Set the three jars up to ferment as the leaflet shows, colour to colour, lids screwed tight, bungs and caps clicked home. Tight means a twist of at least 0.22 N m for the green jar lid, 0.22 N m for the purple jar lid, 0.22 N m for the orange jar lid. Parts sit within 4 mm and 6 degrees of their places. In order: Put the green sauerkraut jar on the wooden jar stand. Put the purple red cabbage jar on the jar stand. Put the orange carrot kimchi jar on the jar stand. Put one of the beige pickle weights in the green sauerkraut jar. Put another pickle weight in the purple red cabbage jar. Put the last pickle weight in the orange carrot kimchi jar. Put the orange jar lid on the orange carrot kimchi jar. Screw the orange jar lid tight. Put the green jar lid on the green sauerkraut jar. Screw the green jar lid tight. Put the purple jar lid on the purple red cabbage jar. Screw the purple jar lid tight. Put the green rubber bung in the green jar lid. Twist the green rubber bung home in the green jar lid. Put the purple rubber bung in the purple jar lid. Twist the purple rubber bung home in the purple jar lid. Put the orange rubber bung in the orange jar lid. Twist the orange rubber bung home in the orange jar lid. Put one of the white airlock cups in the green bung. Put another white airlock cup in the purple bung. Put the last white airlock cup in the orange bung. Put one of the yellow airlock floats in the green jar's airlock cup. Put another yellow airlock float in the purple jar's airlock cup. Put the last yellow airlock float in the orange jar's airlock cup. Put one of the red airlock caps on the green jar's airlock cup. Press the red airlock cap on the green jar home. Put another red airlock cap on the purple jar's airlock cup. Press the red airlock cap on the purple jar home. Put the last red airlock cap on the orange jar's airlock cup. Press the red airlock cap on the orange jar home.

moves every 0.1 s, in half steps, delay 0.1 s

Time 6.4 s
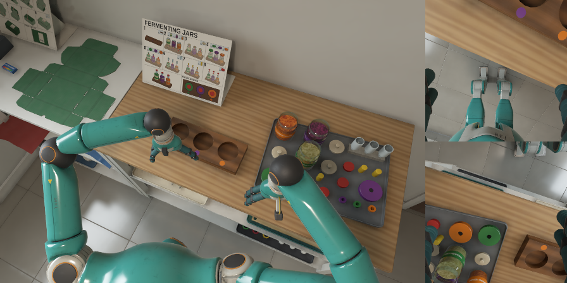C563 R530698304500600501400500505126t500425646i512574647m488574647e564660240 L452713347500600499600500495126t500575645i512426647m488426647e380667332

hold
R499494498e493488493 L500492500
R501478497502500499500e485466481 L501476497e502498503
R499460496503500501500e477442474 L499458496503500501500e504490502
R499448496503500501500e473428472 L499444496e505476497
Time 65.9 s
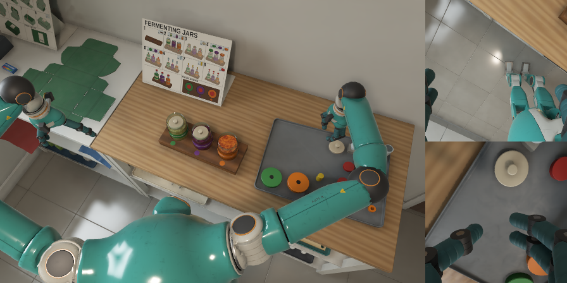C563 R600734377499600500533500406029t500477645i512523647m488522647e585671305 L374682352500600499599500511126t500575645i512426647m488426647e329650300

R580546496501506497500
R554560497500506500500
R527556501500504500500
R509540500
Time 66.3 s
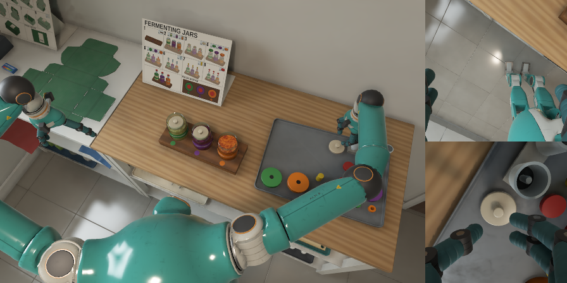C563 R613745377499600500530500404029t500477645i512523647m488522647e585677309 L374682353500600499599500511126t500575645i512426647m488426647e329650300

R502520499501502497500
hold
hold
hold
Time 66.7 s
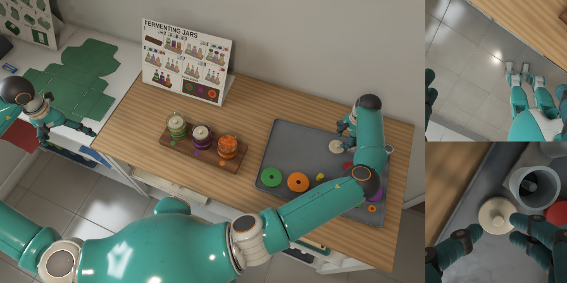C563 R613748376500600500529500404029t500477645i512523647m488522647e585678308 L374682352500600499599500511126t500575645i512426647m488426647e329650300

R495512498m500499500
R491526495t500505499i500496499m500495499
R493538494t500502500i500498500m500498500
R497540499t500507498i500494498m500494498e498508505
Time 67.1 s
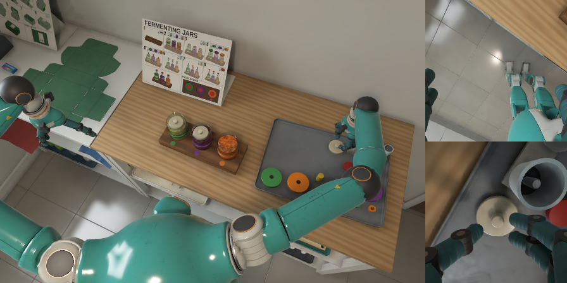C563 R612753376500600500529500404024t500479645i512521646m488520646e585679308 L374682352500600499599500511126t500575645i512426647m488426647e329650300

R500532500t500499500i500500501m500501500
R500520500
Rt500497501i500502501
R500504500
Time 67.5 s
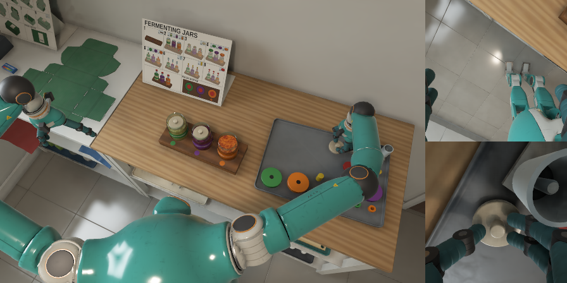C563 R612758376500600500529500404024t500479645i512520647m488520646e585680309 L374682353500600499599500511126t500575645i512426647m488426647e329650300

hold
Rt500504501i500495500m500496501
Rt500504500m500496500
Rt500505500i500495500m500495500
Rt500505500i500495500m500494500
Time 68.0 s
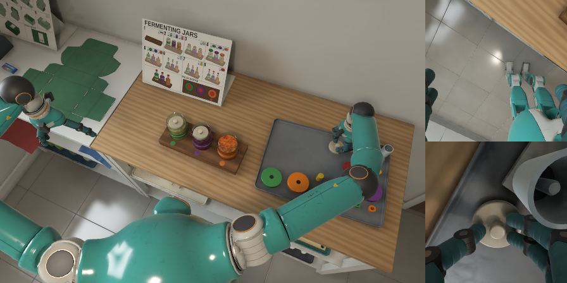C563 R612758376500600500529500404019t500482646i512517647m488517647e585680309 L374682353500600499599500511126t500575645i512426647m488426647e329650300

Rt500505500i500495500
Rt500506498i500495498m500495498
Rt500518491i500485494m500486494
Rt500528484i500479489m500478489
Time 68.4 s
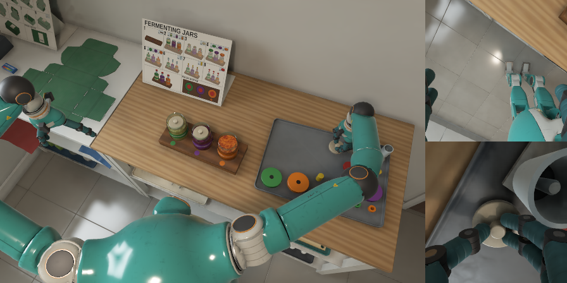C563 R612758376500600500529500404009t500486645i512511646m488513647e585680309 L374682353500600499599500511126t500575645i512426647m488426647e329650300

Rt500523487i500483492m500481491
Rt500520490i500488495m500481492
Rt500513494i500493497m500486494
Rt500512495
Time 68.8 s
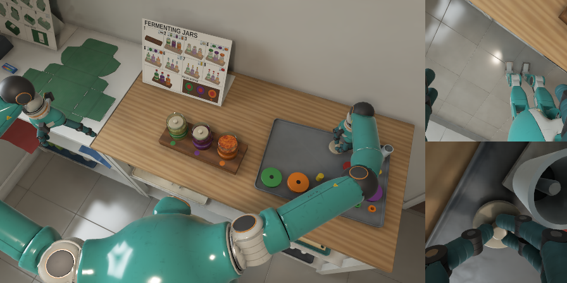C563 R612758376500600500529500404005t500489644i512508645m488513646e585680309 L374682353500600499599500511126t500575645i512426647m488426647e329650300

Ri500493498m500487495
R500490500t500512495i500494498
R498472501
R482452500500498500500t500511495i500495498m500488495
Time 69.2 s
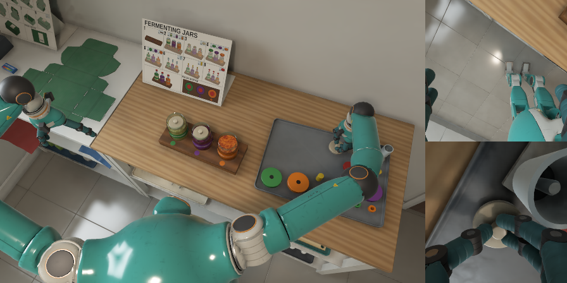C563 R612757376500600500529500404006t500488644i512508645m488513646e585679309 L374682353500600499599500511126t500575645i512426647m488426647e329650300

R454440497500494500500t500510496m500489496
R428442497498492501500t500511495m500488495
R410454496499494503500t500513494i500494497m500487495
R401464496500494500500i500493497m500486494
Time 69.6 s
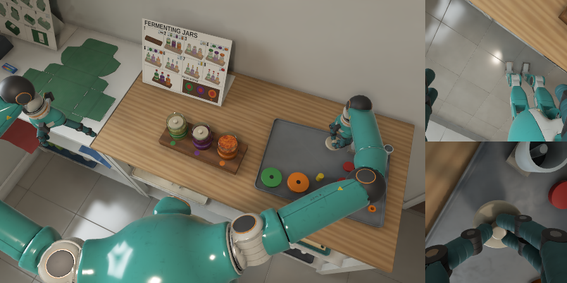C563 R600745376500600500533500406006t500488644i512508645m488513646e586672303 L374682352500600499599500511126t500575645i512426647m488426647e329650300

R398466495500492500500t500514494
R396466496499492503500
R396468496499492503500
R399466497500494500500
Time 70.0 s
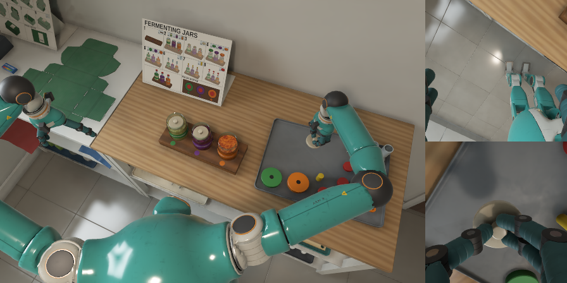C563 R579738375500600500538500407005t500488644i512508645m488513646e586668302 L374682352500600499599500511126t500575645i512426647m488426647e329650300

R399466497500494500500t500512495m500487495
R397466498498492501500
R399468497498492501500t500511495i500494498
R399466497500492500500i500495498e484498536
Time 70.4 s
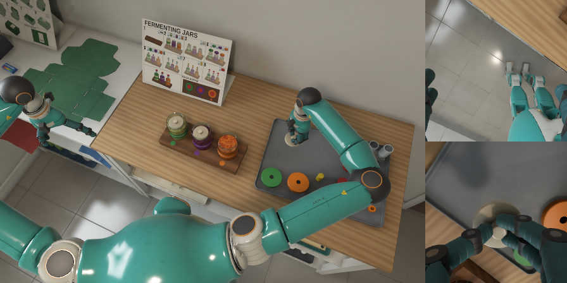C563 R557731374500600500543500410005t500488645i512508645m488513646e584669306 L374682352500600499599500511126t500575645i512426647m488426647e329650300

R399466497501492502500t500510495m500488495e481498540
R399466497498494501500i500495498
R396470496498494501500t500510496
R397466498500492500500
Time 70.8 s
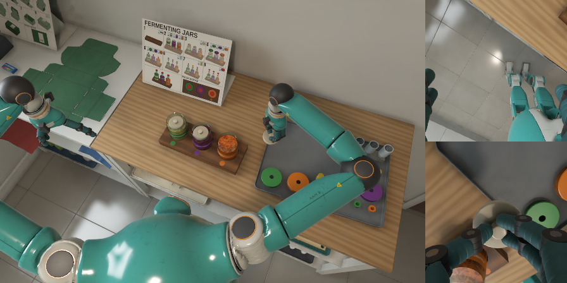C563 R535724374500600500547500412006t500488645i512508645m488513646e579669317 L374682352500600499599500511126t500575645i512426647m488426647e329650300

R399466497500492500500t500511495
R399466497500492500500
R399468497501492502500
R408482497501494502500
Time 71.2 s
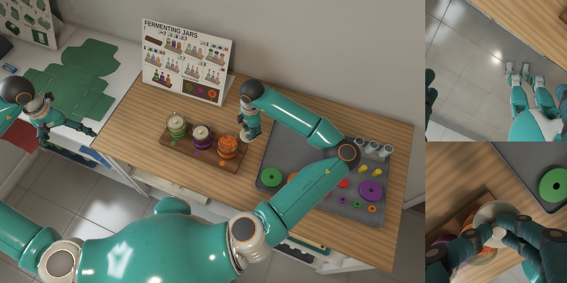C563 R513717373500600500552500415006t500488645i512508645m488513646e569670330 L374682352500600499599500511126t500575645i512426647m488426647e329650300

R428510497498494501500
R453530498
R480534500500498500500
R497524499
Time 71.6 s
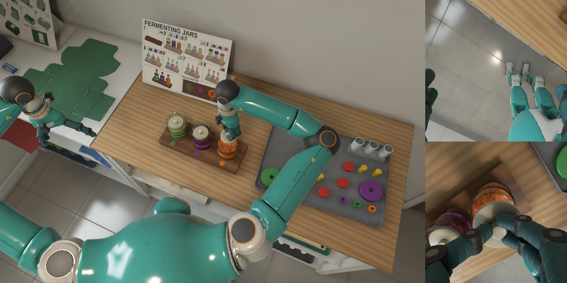C563 R499719373500600499555500417006t500488645i512508645m488513646e563673337 L374682353500600499599500511126t500575645i512426647m488426647e329650300

R502512499
hold
hold
hold
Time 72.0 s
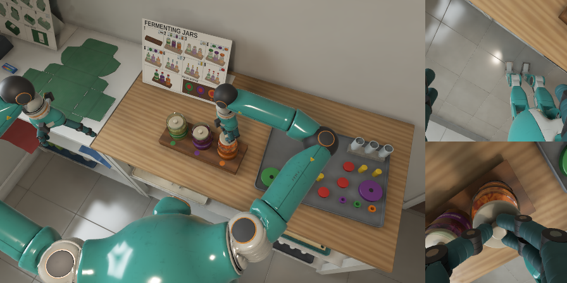C563 R499722373500600500555500417006t500488645i512508645m488513646e563674337 L374682352500600499599500511126t500575645i512426647m488426647e329650300

R497510504
R496524506
R498534505e501508502
R499536503
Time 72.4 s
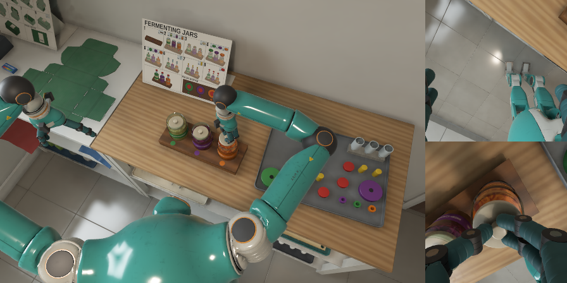C563 R499726374500600500555500417006t500488645i512508645m488513646e563675337 L374682353500600499599500511126t500575645i512426647m488426647e329650300

R500534500
R500530500
R500524500
R500516500
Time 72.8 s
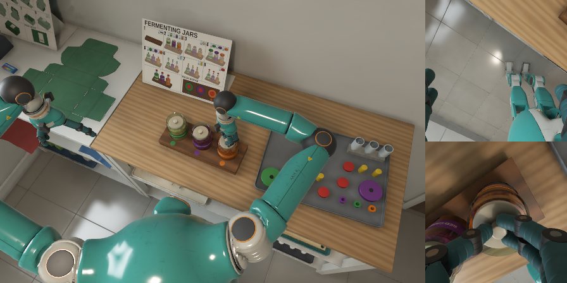C563 R499733374500600500555500417006t500488645i512508645m488513646e563678338 L374682352500600499599500511126t500575645i512426647m488426647e329650300

hold
R500502500t500508497i500496499m500491497
Rt500503499i500499500m500497499
Rt500499500i500501500m500501500
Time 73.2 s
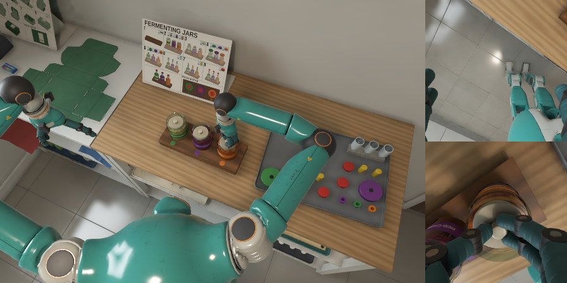C563 R499734374500600500555500417006t500488645i512509646m488513647e563679337 L374682352500600499599500511126t500575645i512426647m488426647e329650300

Rt500498500i500502500m500502500
Rt500497500i500503500m500503500
hold
hold
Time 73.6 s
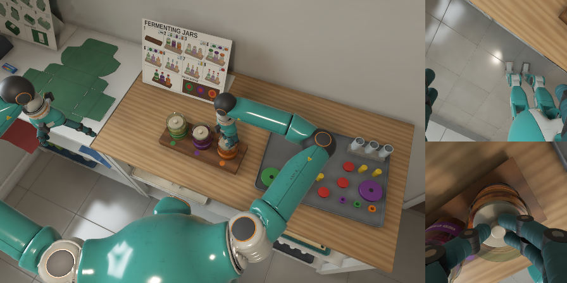C563 R499734374500600500555500417013t500484645i512512646m488517647e563679337 L374682352500600499599500511126t500575645i512426647m488426647e329650300

Ri500503500m500500499
Rt500499500i500504500m500499500
Ri500504501
Rt500498500
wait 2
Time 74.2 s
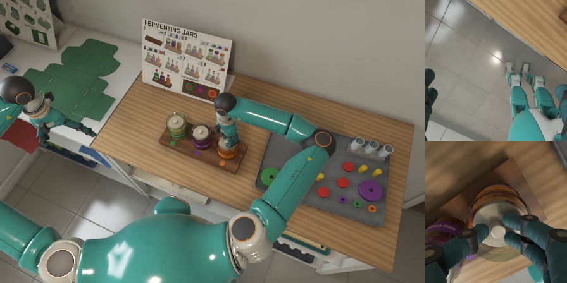C563 R499734374500600500555500417016t500483645i512516647m488516647e563678337 L374682353500600499599500511126t500575645i512426647m488426647e329650300

R500482500
R504460498t500495501i500505500m500505500
R520444491500498500500t500487501i500513500m500513500
R541444479t500480500i500521500m500521500
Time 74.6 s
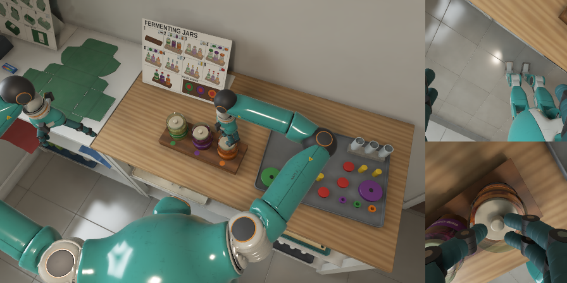C563 R500726373500600500556500417025t500478646i512520647m488520647e565675336 L374682353500600499599500511126t500575645i512426647m488426647e329650300

R568472466500496500500t500475500i500526500m500526500
R585506455t500473500i500528500m500528500
R594524451498496501500t500478500i500522500m500522500
R594524451498494501500m500514499
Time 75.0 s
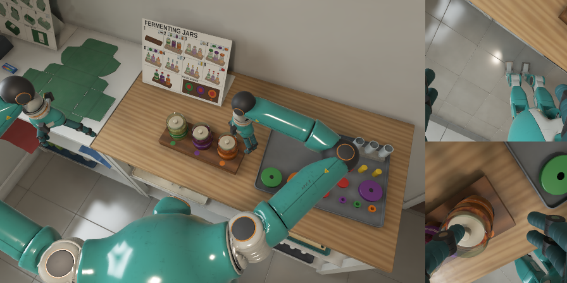C563 R517725364500600500558500419084t500449646i512550647m488550647e577671321 L374682353500600499599500511126t500575645i512426647m488426647e329650300

R594522451t500494499
R592522452500496500500
R593522454500496500500
R595522453498496501500
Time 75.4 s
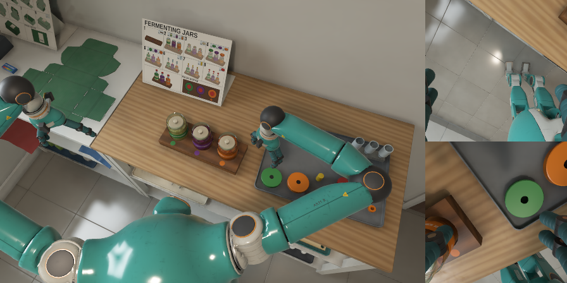C563 R537730354500600500561500421096t500443645i512555647m488556646e586663298 L374682352500600499599500511126t500575645i512426647m488426647e329650300

R594522451498496501500
R592524452500496500500
R591530453500494500500e493462424
R584540458
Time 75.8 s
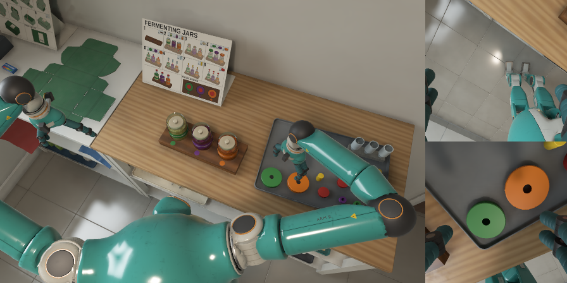C563 R557735343500600500564500423096t500443645i512555647m488556646e585653279 L374682352500600499599500511126t500575645i512426647m488426647e329650300

R565554469500496500500
R541564479500496500500
R519554489
R507538497
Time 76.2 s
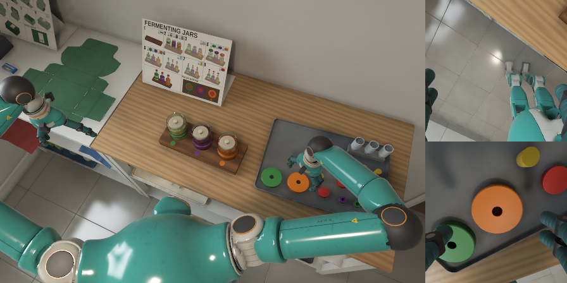C563 R567747338499600500566500425096t500443645i512555647m488556646e585652276 L374682353500600499599500511126t500575645i512426647m488426647e329650300

R502518499
R500506500
hold
hold
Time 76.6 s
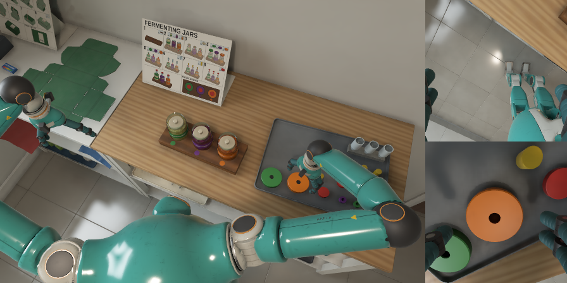C563 R568750338500600500566500425096t500443645i512555647m488556646e585652277 L374682352500600499599500511126t500575645i512426647m488426647e329649300

R498514501t500503500i500498499m500497500
R497530499t500508501i500497500m500495501
R498542501t500503500m500497500
R500542500t500508501i500495501m500494501
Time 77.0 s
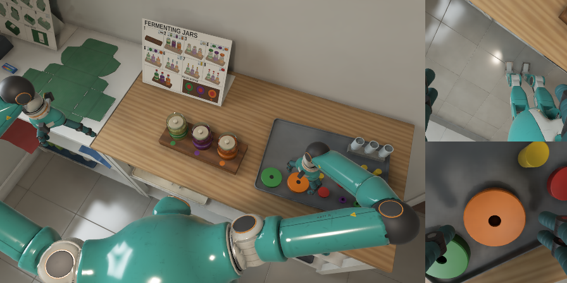C563 R567755338500600500566500425088t500448646i512553647m488553647e586655280 L374682353500600499599500511126t500575645i512426647m488426647e329650300

R500536500t500498500i500500499m500501500
R500524500i500501500m500501500
R500512500
Ri500501500
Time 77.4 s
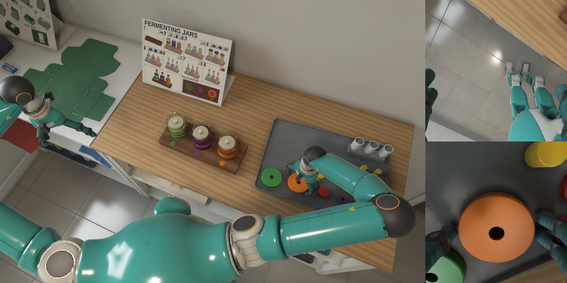C563 R567761338499600500566500425089t500447646i512553647m488553647e587657282 L374682353500600499599500511126t500575645i512426647m488426647e329650300

hold
Rt500504500i500496500m500496500
Rt500512500i500488500m500489500
Rm500489500
Rt500509500i500489500m500490500
